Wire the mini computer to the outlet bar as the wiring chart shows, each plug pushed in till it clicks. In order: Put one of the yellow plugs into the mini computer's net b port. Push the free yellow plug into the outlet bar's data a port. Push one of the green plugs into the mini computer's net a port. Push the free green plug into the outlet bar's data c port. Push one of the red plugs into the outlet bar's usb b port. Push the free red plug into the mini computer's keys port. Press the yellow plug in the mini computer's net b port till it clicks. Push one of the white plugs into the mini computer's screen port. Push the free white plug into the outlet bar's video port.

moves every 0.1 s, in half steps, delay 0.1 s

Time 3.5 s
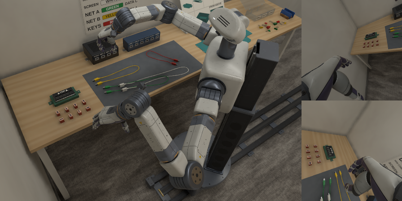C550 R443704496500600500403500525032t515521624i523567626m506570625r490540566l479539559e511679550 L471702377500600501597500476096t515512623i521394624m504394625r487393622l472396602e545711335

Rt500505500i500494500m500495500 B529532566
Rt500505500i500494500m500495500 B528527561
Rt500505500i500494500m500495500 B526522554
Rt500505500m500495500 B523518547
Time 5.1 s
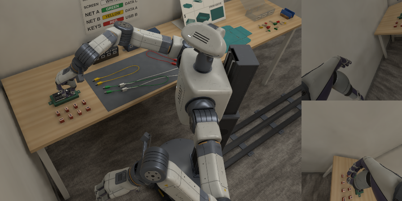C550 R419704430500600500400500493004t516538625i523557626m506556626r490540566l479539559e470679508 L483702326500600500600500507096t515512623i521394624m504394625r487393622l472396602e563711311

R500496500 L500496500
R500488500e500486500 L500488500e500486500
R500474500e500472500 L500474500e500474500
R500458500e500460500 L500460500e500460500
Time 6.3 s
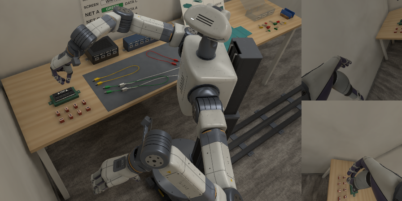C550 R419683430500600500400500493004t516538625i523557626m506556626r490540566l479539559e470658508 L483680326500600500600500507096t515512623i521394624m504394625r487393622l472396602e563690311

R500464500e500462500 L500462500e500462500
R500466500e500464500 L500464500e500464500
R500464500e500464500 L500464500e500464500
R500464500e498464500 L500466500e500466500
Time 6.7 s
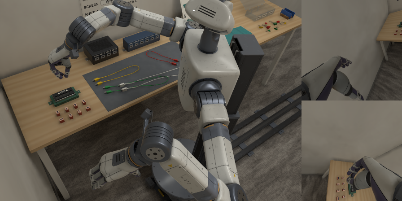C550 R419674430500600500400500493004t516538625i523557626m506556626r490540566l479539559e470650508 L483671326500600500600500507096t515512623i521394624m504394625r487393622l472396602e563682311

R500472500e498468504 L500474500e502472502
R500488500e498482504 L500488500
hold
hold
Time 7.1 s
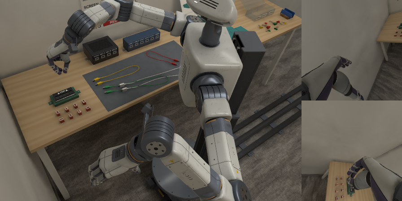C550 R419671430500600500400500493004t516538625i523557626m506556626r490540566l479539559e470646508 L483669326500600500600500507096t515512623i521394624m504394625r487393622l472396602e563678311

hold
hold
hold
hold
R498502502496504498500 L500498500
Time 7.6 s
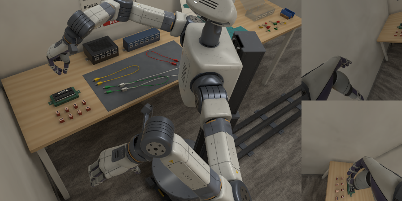C550 R419671430500600500400500493004t516538625i523557626m506556626r490540566l479539559e470646508 L483669326500600500600500507096t515512623i521394624m504394625r487393622l472396602e563678311

R496508506492510496500
R494514510490516492500
R492518514486520490500
R490522518482526488500e498510518
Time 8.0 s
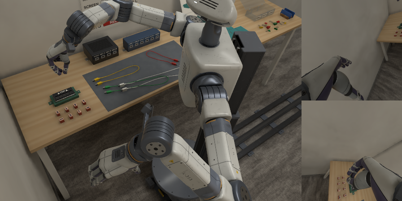C550 R418674432505600492400505504004t516538625i523557626m506556626r490540566l479539559e469649510 L483669326500600500600500507096t515512623i521394624m504394625r487393622l472396602e563678311

R488528522478532486500e498512522
R486532524476538482500e498518522
R485536530472546480500e496524524
R483538534472552478500e499524532
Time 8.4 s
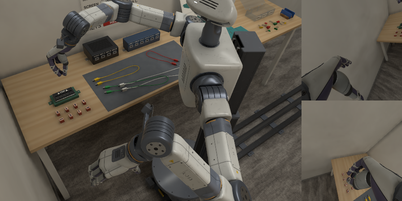C550 R416679435511596476405518524004t516538625i523557626m506556626r490540566l479539559e469652515 L483669326500600500600500507096t515512623i521394624m504394625r487393622l472396602e563678311

R481544538472556476500e499528532
R481546542470560473500e499532534 L500500500
R481552548471566471500e501534538
R481556552471572469500e501532536
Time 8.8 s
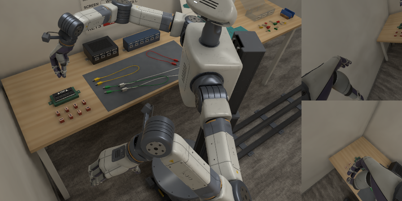C550 R412690444511584447432545558004t516538625i523557626m506556626r490540566l479539559e469659522 L483669326500600500600500507096t515512623i521394624m504394625r487393622l472396602e563678311

R483558556473576468500e505534540
R485560562477578468500e505536538
R489562566479582466500e509536542
R493566570481586464500e511536544
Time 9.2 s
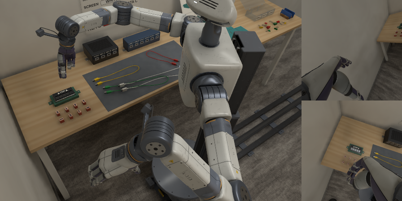C550 R408701454496573432478566572004t516538625i523557626m506556626r490540566l479539559e470666530 L483669326500600500600500507096t515512623i521394624m504394625r487393622l472396602e563678311

R497568574483586462500e511536540
R501570576487588460500e515538540
R507570578489590460500e515536540
R513568578493586460500e517530540
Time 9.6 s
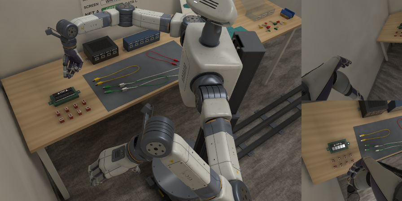C550 R407715470472569434541571557004t516538625i523557626m506556626r490540566l479539559e473674539 L483669326500600500600500507096t515512623i521394624m504394625r487393622l472396602e563678311

R519566578495586458500
R525564576497584458500
R531562575501582458500
R533556569503578458500
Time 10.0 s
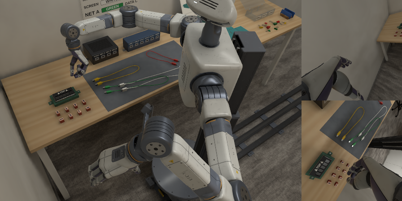C550 R411730487458578454584553513004t516538625i523557626m506556626r490540566l479539559e478681548 L483669326500600500600500507096t515512623i521394624m504394625r487393622l472396602e563678311

R535552565505574458500
R537548561505570460500
R539542557507564462500
R537536551507560462500
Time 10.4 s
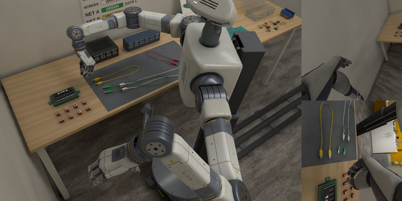C550 R419741502465591479590526466004t516538625i523557626m506556626r490540566l479539559e483685555 L483669326500600500600500507096t515512623i521394624m504394625r487393622l472396602e563678311

R535530545507554466500
R533528539507548468500
R531522533507542472500
R527518528506536474500
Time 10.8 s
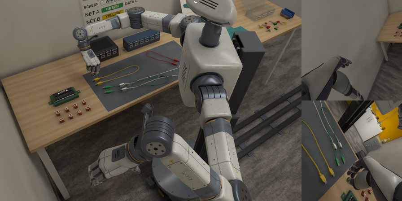C550 R427748511484598493575508435004t516538625i523557626m506556626r490540566l479539559e487688560 L483669326500600500600500507096t515512623i521394624m504394625r487393622l472396602e563678311

R524514524506530478500
R518510518504524484500
R512508512504518488500
R508506508502512492500
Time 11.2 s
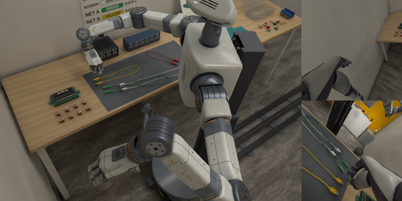C550 R432750516497600499560501420004t516538625i523557626m506556626r490540566l479539559e489689562 L483669326500600500600500507096t515512623i521394624m504394625r487393622l472396602e563678311

R504502504
R502500502
R500500500500500500500
hold
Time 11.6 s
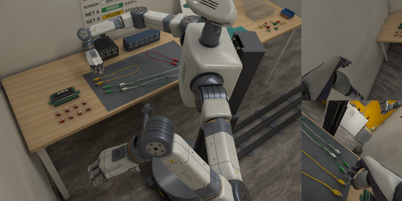C550 R433751517500600500557500418004t516538625i523557626m506556626r490540566l479539559e490689562 L483669326500600500600500507096t515512623i521394624m504394625r487393622l472396602e563678311

hold
R500516500t499496500i500503500m500504500
R498534502
R488554514502502498500
R478564526500504498500
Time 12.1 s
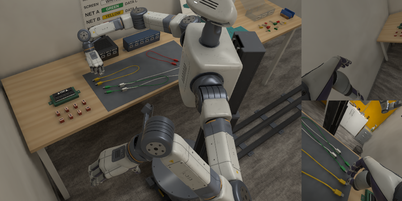C550 R432756518500600500557500418010t515535625i523559625m506559626r490540566l479539559e489692560 L483669326500600500600500507096t515512623i521394624m504394625r487393622l472396602e563678311

R478556524498504498500
R484538518496502498500
R490528512494500496500
R494524508494500496500
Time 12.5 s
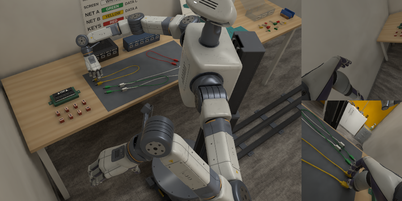C550 R428766522502600498555497417011t515534625i523560626m506560626r490540566l479539559e485696553 L483669326500600500600500507096t515512623i521394624m504394625r487393622l472396602e563678311

R498518504496500498500
R498514504500500502500
R498512506512500510500
R496516510526500516500t500499500
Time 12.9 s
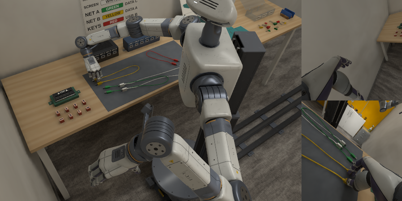C550 R428769523502600496555496417009t515536624i524560626m506560626r490540566l479539559e485697553 L483669326500600500600500507096t515512623i521394624m504394625r487393622l472396602e563678311

R494518512528500516500t500497501
R492520512522500512500t500495501
R492518512506500504500t500497501
R494514512490500494500
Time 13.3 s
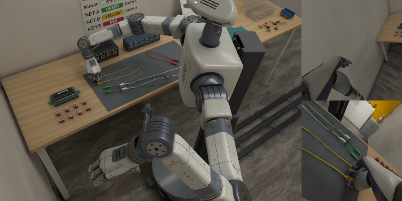C550 R426771526492599513555515418013t515532625i524560626m506560626r490540566l479539559e486695555 L483669326500600500600500507096t515512623i521394624m504394625r487393622l472396602e563678311

R494506510480500488500
R494506510482500488500t501501500
R496504506488500492500t501502500
Rt500502499
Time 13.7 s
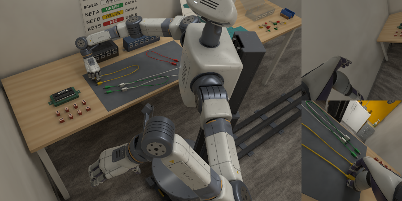C550 R425772527500600501555501417013t515532625i524561626m506560626r490540566l479539559e483698549 L483669326500600500600500507096t515512623i521394624m504394625r487393622l472396602e563678311

Rt500502499
Ri500494500m500494500
Rt500501500
Rt500502499i500499499m500499499
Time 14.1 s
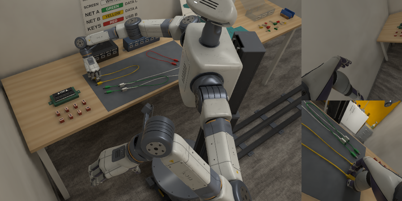C550 R425772527500600500555500417011t515532624i524559626m506559626r490540566l479539559e483698548 L483669326500600500600500507096t515512623i521394624m504394625r487393622l472396602e563678311

Rt501513497i499497498m500496497r500500499l500500499
R498504504t503523492i498493496m499492495r500500497l500500498
Rt504528489i498488495m499488494l501500497
Ri498487495r500500497
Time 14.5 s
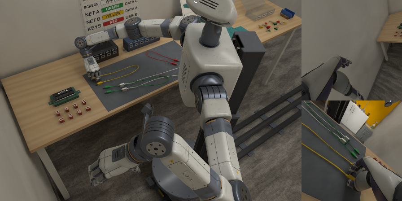C550 R425772528500600500555500417009t515534624i524558625m506558625r490540564l479539558e483698548 L483669326500600500600500507096t515512623i521394624m504394625r487393622l472396602e563678311

R502500498r500500497l501501497
R502494498500502500500i497487495m499488494
R500484500500508500500t503523491i497488496m499489495r500500497l500500498
R500468502500524500500t502518493i498490496m500492496r500501497l500500498
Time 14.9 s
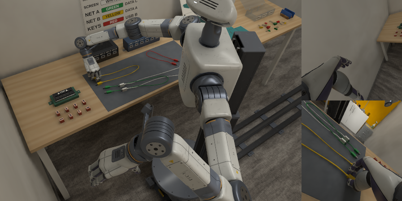C550 R425772527500600500554500416008t515535624i524558625m506558625r490540561l479540555e484697550 L483669326500600500600500507096t515512623i521394624m504394625r487393622l472396602e563678311

R502458504500540500500l500500498
R508452512500554500500t502520493m500491496r500501497l500501498
R512450518500560500500t502519494i498491497
R519458528500562500500t503520493i497490497r500501498l500501499
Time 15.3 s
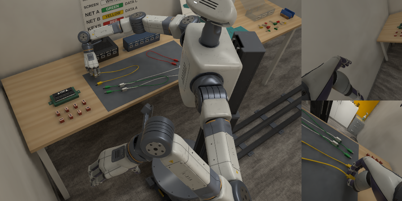C550 R426763529501600501526501403008t515534624i525558625m507558625r490541557l479540552e494693565 L483669326500600500600500507096t515512623i521394624m504394625r487393622l472396602e563678311

R525468534498562502500t502519493i497491497m499492496l500501499
R529478543498564502500t503520492i497490496m499491496r499501499
R531486547498564500500t503523491i498488495m499490495r499501499
R529492547500562500500t503524490i498487495m499489495l500501500
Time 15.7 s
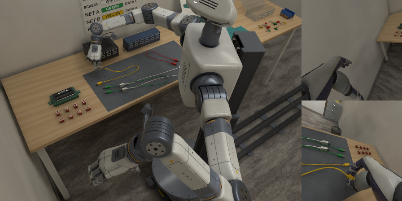C550 R431757537500600501480501402008t515535624i523559625m506558625r490542556l478541551e511687580 L483669326500600500600500507096t515512623i521394624m504394625r487393622l472396602e563678311

R529496547500562500500t503525490
R527500548500562500500t503526489i497486495m500488494r500501500
R525504550500562500500t503523491i498488495m500490495
R517506546500556500500t503525490i498487495m500489495
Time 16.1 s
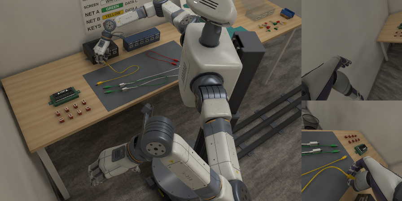C550 R437756547501600501439501421008t515535624i524558626m506558625r490543556l478542551e525681588 L483669326500600500600500507096t515512623i521394624m504394625r487393622l472396602e563678311

R509510540500548502500t503526489i498486494m499488494
R501512530500532500500t503523491i497488496m499490495
R496510518500514500500t502519493i497491496m499492496
R494506510500504500500
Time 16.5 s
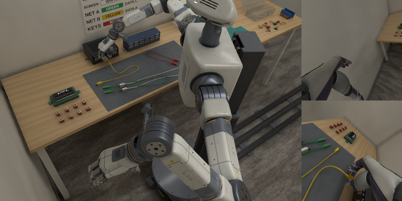C550 R439758555500600500418501442008t515535624i524558625m506558625r490543556l478542551e530679590 L483669326500600500600500507096t515512623i521394624m504394625r487393622l472396602e563678311

Ri498490496
hold
hold
R519508528496494504500
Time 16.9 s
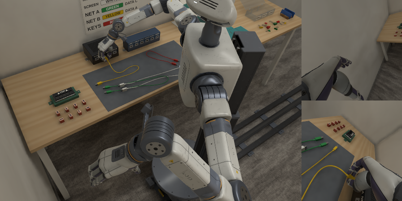C550 R438758555500600500418500443008t515535624i524559625m506558625r490543556l478542551e529679590 L483669326500600500600500507096t515512623i521394624m504394625r487393622l472396602e563678311

R535516557492490508500
R533522561494492508500m500491496
R519522540
R508518524
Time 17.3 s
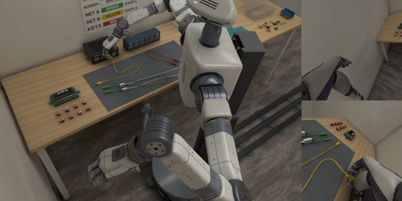C550 R444762565496600496421495439008t515535624i524559625m506558625r490543556l478542551e534677591 L483669326500600500600500507096t515512623i521394624m504394625r487393622l472396602e563678311

R500510518
R498504510
R496502508
R496500506
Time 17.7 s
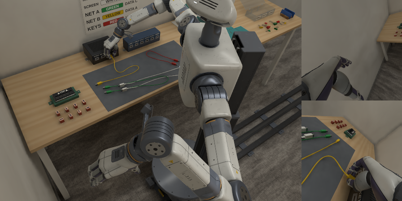C550 R444764568496600496421495439008t515535624i524559625m507558625r490543556l478542551e534678591 L483669326500600500600500507096t515512623i521394624m504394625r487393622l472396602e563678311

R496500506
R496500506
R496500508
R496500508
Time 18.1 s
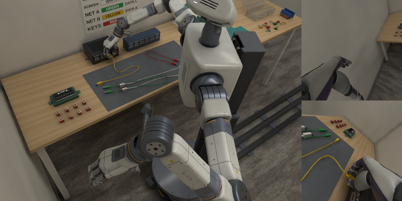C550 R443764569496600496421495439008t515535624i524559625m507558625r490543556l478542551e533678591 L483669326500600500600500507096t515512623i521394624m504394625r487393622l472396602e563678311

R496500510500498500500
Rt502521492m499490496
Rt502524490i498488496m499489495
Rt502526489i497486495m499488494
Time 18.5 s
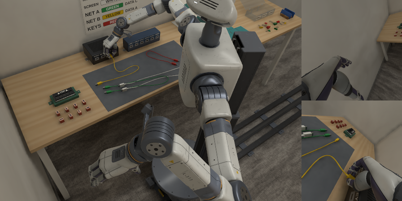C550 R442764570497600496422495438008t516535624i524559625m507558625r490543556l478542551e533679590 L483669326500600500600500507096t515512623i521394624m504394625r487393622l472396602e563678311

hold
R498500508
R494500514
R492500520500498500500
R492500520502496500500
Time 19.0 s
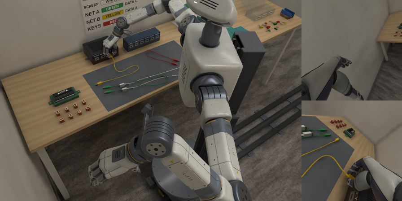C550 R442764571497600496422495438008t516535624i523559626m507558625r490543556l478542551e532680590 L483669326500600500600500507096t515512623i521394624m504394625r487393622l472396602e563678311

R494500520
R492498522502498502500
R492500520
R492500520t498525489m498487494
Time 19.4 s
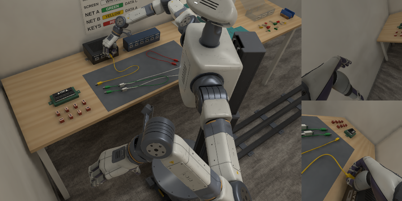C550 R441764572497600495424495435008t519536624i523560626m507559625r490543556l478542551e531680590 L483669325500600500600500507096t515512623i521394624m504394625r487393622l472396602e563678311

R494498520
Rt496524489i498485494
hold
Rt495524489
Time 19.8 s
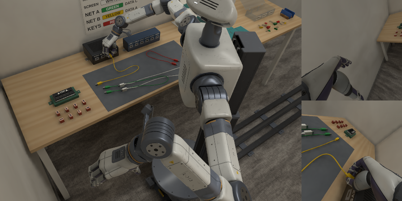C550 R441764572497600495424494435008t519537624i524560626m506559625r490543556l478542551e531681590 L483669325500600500600500507096t515512623i521394624m504394625r487393622l472396602e563678311

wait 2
R498498508502506500500t494524490
R500498502502508500500
R502498498502508500500
R502498494500508500500t494524489i498486495
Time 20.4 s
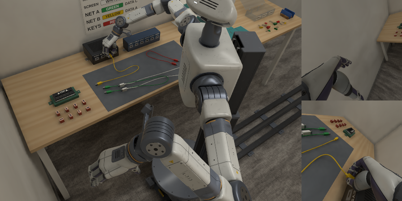C550 R441764572497600496422495438008t517536624i524559626m506559625r490543556l478542551e532680590 L483669326500600500600500507096t515512623i521394624m504394625r487393622l472396602e563678311

hold
hold
hold
Rt498513495i499494498m500494497
Rt501500500i500501500m500500501
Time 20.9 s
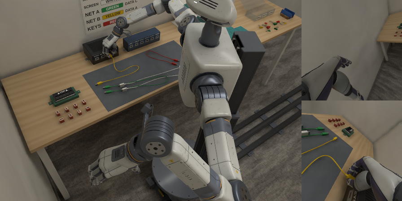C550 R441764571496600496420495440009t515534624i524558625m506558625r490543556l478542551e533679590 L483669326500600500600500507096t515512623i521394624m504394625r487393622l472396602e563678311

Rt500498500i500503500m500502500
Rt500497500i500505500m500504500
Rt500496500i500506500m500506499r500499502l500499501
Rt500496500i500504500r500500504l501498505
Rt500498500r500499505l500499503
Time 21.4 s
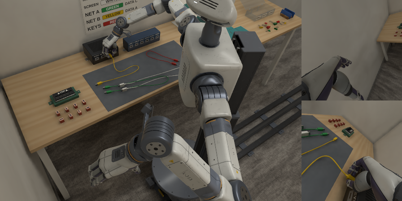C550 R441764571496600496420495440018t515530624i524564626m506563625r490543557l478542552e533679590 L483669326500600500600500507096t515512623i521394624m504394625r487393622l472396602e563678311

Rr500499503l501498505
R500490498r500497504l501499504
R502472496r500498504
R506466490504500498500
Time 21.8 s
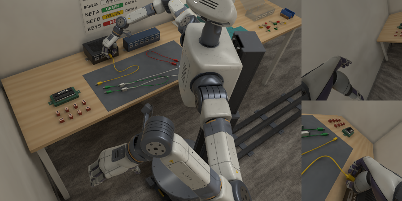C550 R441762571496600496420495440021t515529624i524565625m506565625r490540563l479539557e533678591 L483669326500600500600500507096t515512623i521394624m504394625r487393622l472396602e563678311

R510476482506498494500r500500502l500500502
R515486466506484494500t500505500i500495500m501496500r500500502
R517490448504466496500
R511490432502452498500m500496500
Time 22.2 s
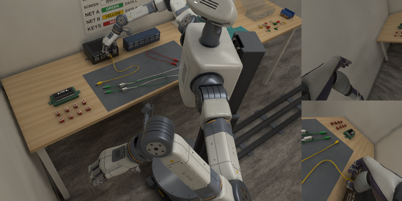C550 R444757566500600500425500434017t515531624i524563626m506563625r490540566l478539560e534677591 L483669326500600500600500507096t515512623i521394624m504394625r487393622l472396602e563678311

R505490422500444498500t500503499i499498499
R500492414500438500500t500507498i499496499m500497499r500501498l501500498e454520485
R494496416500438500500t500501500i500499500m500499500r500501500l501500500
R490498416498438500500t500504499i500498500m500498499r500500499l500500499
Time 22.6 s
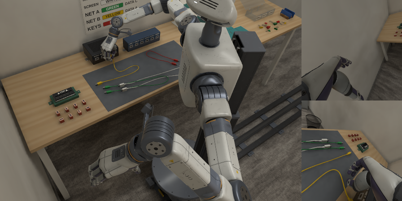C550 R445756549500600501459501409007t515537623i523558625m506560625r490540565l479539559e525681588 L483669326500600500600500507096t515512623i521394624m504394625r487393622l472396602e563678311

R490502416498440498500t500496502i500502501m500500501r500500501l500500501
R488502416500440500500t500497501
R486502416500440500500m500501501r500500501
R486506416500440500500
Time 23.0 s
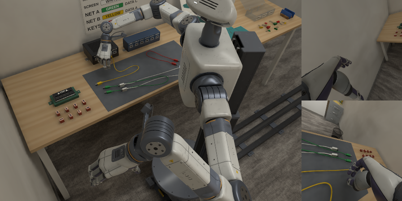C550 R443756531500600500503500400010t515534625i523559626m506560625r490540566l479539560e510688580 L483669326500600500600500507096t515512623i521394624m504394625r487393622l472396602e563678311

R486510416500438498500
R485516424500442498500
R487524436500448500500
R493530456500462500500
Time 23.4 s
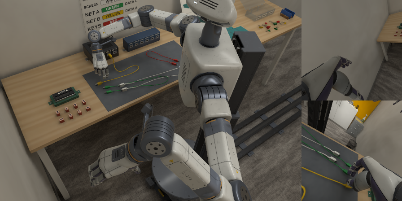C550 R439759514500600500545500411011t515534625i523560626m506560626r490540566l479539560e494693566 L483669326500600500600500507096t515512623i521394624m504394625r487393622l472396602e563678311

R498530476500478500500
R500522492
hold
hold
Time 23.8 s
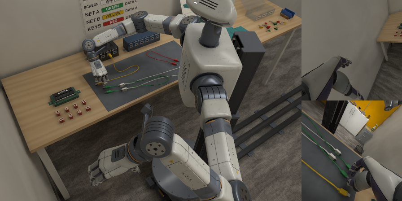C550 R439764510500600500557500418011t515534625i523560626m506560626r490540566l479539560e491695561 L483669326500600500600500507096t515512623i521394624m504394625r487393622l472396602e563678311

hold
R482508516506500504500
R467518529512500508500
R474526526516500510500
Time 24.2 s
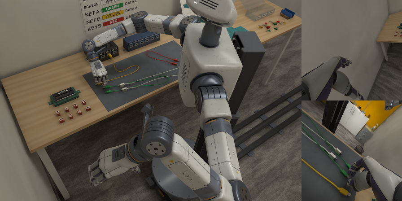C550 R436765512498600503557503418011t515534625i523560626m506560626r490540566l479539560e490695560 L483669326500600500600500507096t515512623i521394624m504394625r487393622l472396602e563678311

R488526510514500510500
R498520502508500506500
R500514502504500504500
R498510506510500506500
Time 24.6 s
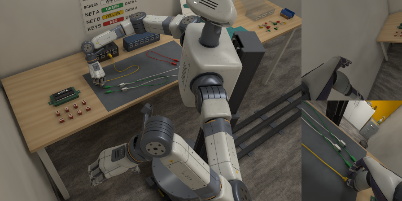C550 R434769514493599510557512418011t515534624i523560626m506560626r490540566l479539560e490696560 L483669326500600500600500507096t515512623i521394624m504394625r487393622l472396602e563678311

R494512512514500508500
R490514516510500506500
R490512516502500502500
R492512514490500492500
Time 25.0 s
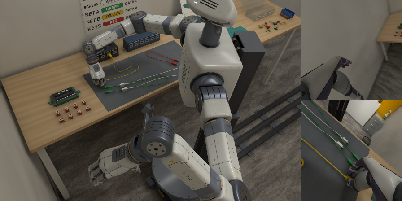C550 R432771517488598517556521420012t515533625i523560626m506560626r490540566l479539560e490695560 L483669326500600500600500507096t515512623i521394624m504394625r487393622l472396602e563678311

R492510514480500486500
R492506510476500484500
R494506510478500486500t500502499i500499499
Rt500503499
